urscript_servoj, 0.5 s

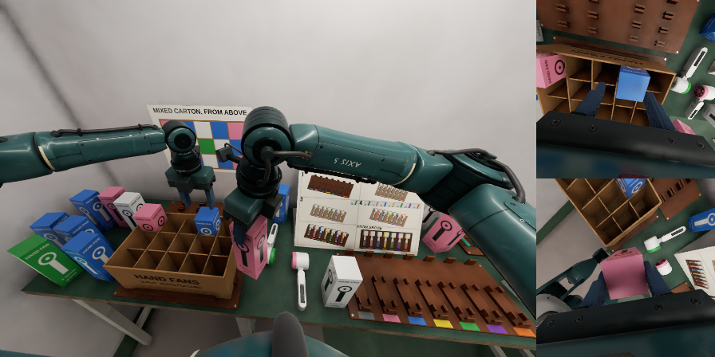R joints 89 10 -75 108 -92 94 31, 351 68 281, 8 19 -98, 92 -40 0, 55. L joints 102 49 -105 98 97 -83 45, 481 242 208, 0 0 -100, -5 -100 0, 64. Torso joints 420. Base. Head 5 36. Camera 116 7 577, 81 7 -59, 9 -100 0
servoj([1.5592, 0.1658, -1.3153, 1.8829, -1.6111, 1.6414, 0.5497]) # right
rq_move(126) # right
servoj([1.7749, 0.8535, -1.8240, 1.7110, 1.6885, -1.4534, 0.7801]) # left
rq_move(106) # left
set_torso([0.420])
set_base([0.000, 0.000, 0.0000])
set_head([0.0875, 0.6298])

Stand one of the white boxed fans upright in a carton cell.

servoj([1.6097, -0.0826, -1.3012, 1.5802, -1.5653, 1.6324, 0.1596]) # right
rq_move(133) # right
servoj([1.7553, 0.9537, -1.8023, 1.6305, 1.6670, -1.4864, 0.2595]) # left
